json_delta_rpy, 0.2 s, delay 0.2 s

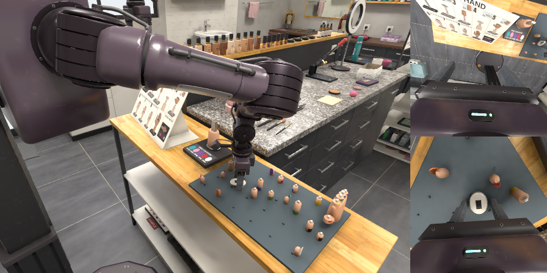R 475 -238 864, 0 0 -100, 72 69 0, 56. L 443 244 1278, 0 0 -100, 0 -100 0, 110. Base. Camera -84 -621 1437, 62 60 -51, 70 -71 1

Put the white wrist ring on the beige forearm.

{"right": {"position": {"x": 0.0, "y": 0.1, "z": 0.0}, "rotation": {"roll": -0.4, "pitch": -0.2, "yaw": 0.0}, "grip": 0.15}}
